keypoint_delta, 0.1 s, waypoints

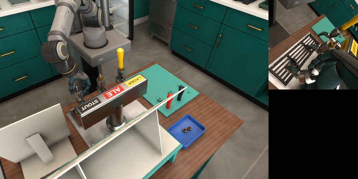R -221 541 532, -25 95 -19, 75 31 59, 35, tips 12 13 105, 21 60 105, 5 61 105. Base. Camera 747, 1 71 71, 100 -2 0

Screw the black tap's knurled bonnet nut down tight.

R507500470492506593480494519t502516497i499494498m500494498
